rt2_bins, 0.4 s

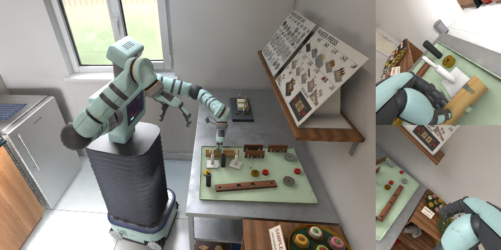R 456 -328 436, 0 0 -100, 100 0 0, 81, tips 13 -10 103, 18 89 104, 3 90 105. L 562 -6 55, 0 0 -100, -21 98 0, 1, tips 14 -31 104, 19 -44 105, 6 -44 105. Base. Camera 706 -945 874, -26 78 -57, 96 29 -4

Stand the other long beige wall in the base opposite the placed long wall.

0 128 128 128 128 128 128 0 128 128 128 128 128 128 128 128 128 128 128 132 128 128 128 255 127 128 128 128 128 128 128 128 128 128 128 128
